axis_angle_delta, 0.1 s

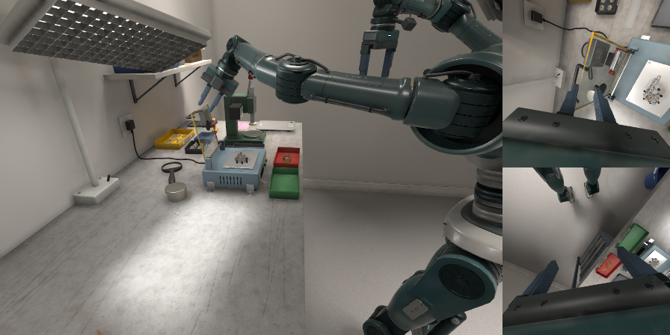R 352 12 365, 0 0 -100, 0 100 0, 110. L 698 417 277, 40 42 -82, -56 -60 -58, 29. Camera -116 803 476, 74 -51 -44, -58 -81 -3

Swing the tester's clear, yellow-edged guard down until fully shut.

right position: 0.0 0.0 0.0
left position: 1.0 0.9 -1.3; rotation: 0.46 0.47 -0.75 1.5
